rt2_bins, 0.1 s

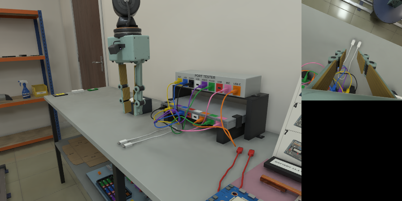R 623 -306 141, 0 1 -100, -24 97 1, 42. Camera 268 -917 343, 56 79 -25, 81 -59 -4

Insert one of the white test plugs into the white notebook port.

0 123 127 120 126 127 118 194
